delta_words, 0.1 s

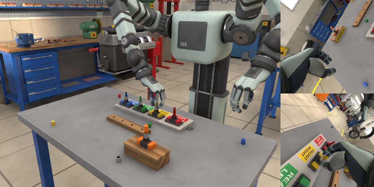R 62 347 838, 0 100 0, 73 0 -68, 18, tips 12 24 104, 20 55 105, 5 55 105, -8 34 55. L 287 258 603, 0 100 1, 84 -1 54, 22, tips 12 -22 105, 20 -56 105, 5 -56 105, -9 -34 55. Base. Camera 411, 0 34 94, 100 0 0

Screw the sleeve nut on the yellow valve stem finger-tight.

R left 1 down 1 near 1 ccw 27 close 1t500500500i500500500m500500500r500500499 L right 0 close 1t500500500i500500500m500501500r500500500 B500500500
